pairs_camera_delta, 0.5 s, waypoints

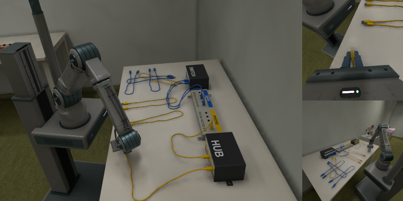R -131 198 1177, -23 23 95, 92 -26 28, 13. Base. Camera 816, -8 -84 -54

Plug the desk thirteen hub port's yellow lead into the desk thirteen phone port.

position x=+99 y=-95 z=-34 rotation rx=-19.2 ry=-6.1 rz=-16.2 grip=-13
